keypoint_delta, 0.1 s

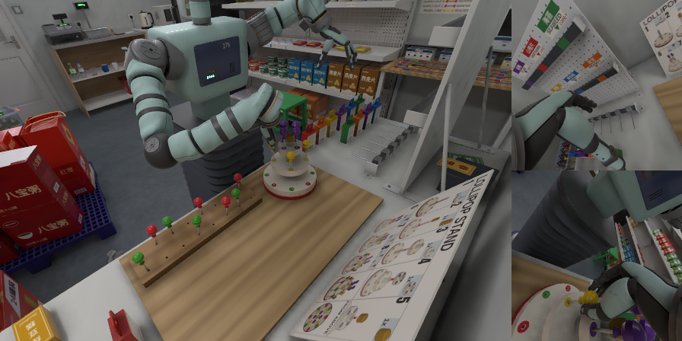R 22 402 666, 22 97 3, -14 0 99, 21, tips 13 20 105, 18 53 106, 3 53 106. L 234 220 805, 0 100 0, -96 0 28, 81, tips 13 10 103, 18 -89 104, 3 -90 105. Base. Camera 577, -4 61 79, 100 7 0

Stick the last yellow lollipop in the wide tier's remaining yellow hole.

R500504500502500496500500505t500498500i500502500m500503500 L500500500 B500500500
